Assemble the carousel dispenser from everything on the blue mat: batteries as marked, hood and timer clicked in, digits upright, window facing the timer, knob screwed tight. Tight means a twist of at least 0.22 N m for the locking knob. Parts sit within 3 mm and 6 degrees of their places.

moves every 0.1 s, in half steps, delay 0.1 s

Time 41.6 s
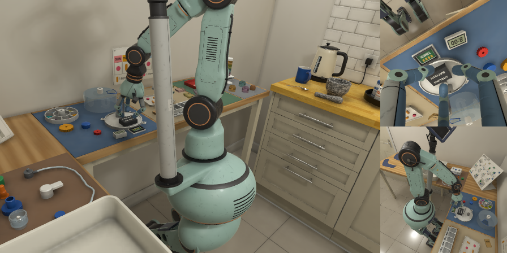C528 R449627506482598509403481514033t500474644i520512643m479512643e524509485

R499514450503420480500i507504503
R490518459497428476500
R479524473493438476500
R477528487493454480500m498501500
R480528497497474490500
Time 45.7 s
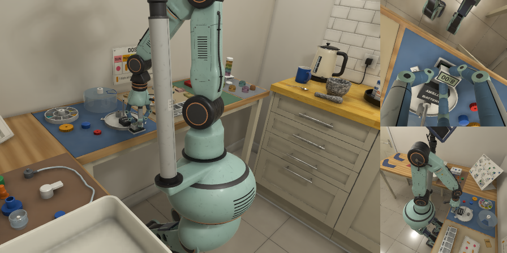C528 R460639510499600501429500429023t500482645i518510645m482510645e512510488

R500510500
R500508500
R500508500i469484479m530485479
R500512500
R500516500
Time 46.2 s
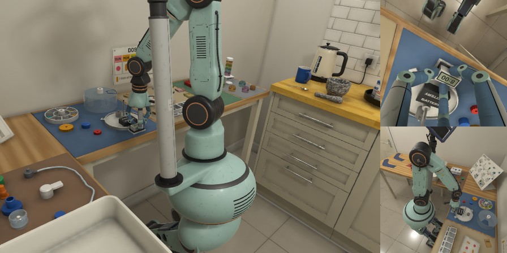C528 R460640510499600501429500429023t500482645i518510645m482510645e511510489

R500520500
R500522500i470483479m529483480
R500526500
R500530500
R498500500
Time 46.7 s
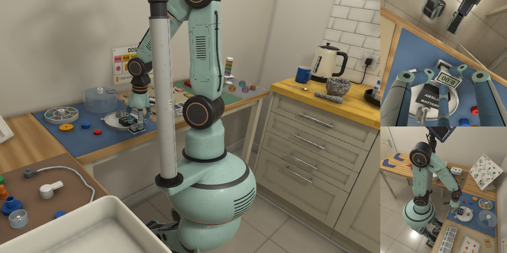C528 R460641510499600501429500429022t500483644i518509644m483510644e510510489

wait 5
R500502500t500519490i475487485m524487486
Rt500507497i490495496m510495496
R500500500t500499500i501500500m499500500
R500496500t500497500i502501500m498501500
R498480500t500495500i504502500m496502500
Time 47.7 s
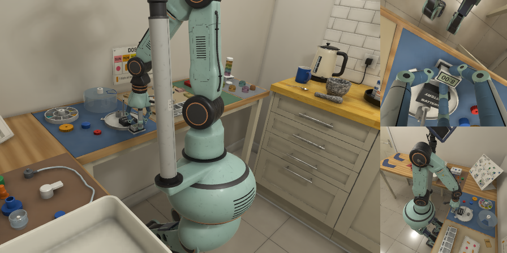C528 R460640510499600501429500429025t500481645i519510646m481510645e511510489

R492464498502500504500t500493500i505504500m495503500
R475456489505502514500t500493501i505504501m495503501
R453460481509504527500i503503501m497502501
R431472474512504537500
R412480467512504539500
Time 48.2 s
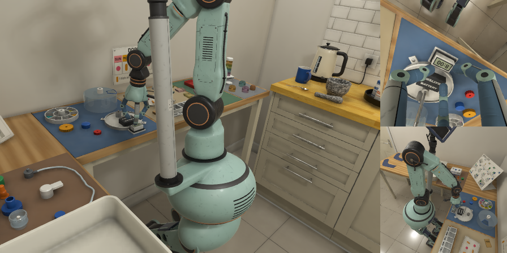C528 R454632508489599505428496430040t500473646i525514646m476514646e520509486

R402484463505504522500
R398486464496504500500
R406496469491506481500
R419512474488504469500
R447534483486502469500
